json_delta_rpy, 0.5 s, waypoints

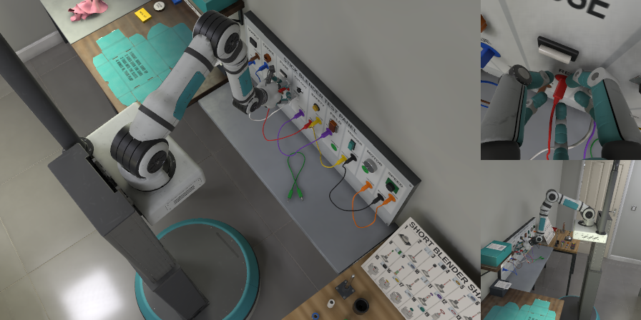R 662 104 209, 78 11 -62, -33 -77 -55, 43, tips 0 -30 147, 23 -7 145, 18 22 146, -17 24 147, -28 -9 147. Base. Camera -69 -649 1692, 25 38 -89, 75 -66 -7

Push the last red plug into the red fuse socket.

{"arm": {"position": {"x": -26.4, "y": -5.9, "z": 21.6}, "rotation": {"roll": 0.2, "pitch": 0.1, "yaw": 0.0}, "grip": 0.29, "thumb": {"thumb_x": 0.0, "thumb_y": -0.1, "thumb_z": 0.0}, "index": {"index_x": 18.3, "index_y": -6.7, "index_z": 4.3}, "middle": {"middle_x": -0.3, "middle_y": 5.1, "middle_z": 1.6}, "ring": {"ring_x": 0.0, "ring_y": -0.2, "ring_z": 0.0}, "little": {"little_x": -0.4, "little_y": 0.0, "little_z": 0.1}}, "base": {"forward": 0.2, "left": -0.1, "turn_left": 0.0}}
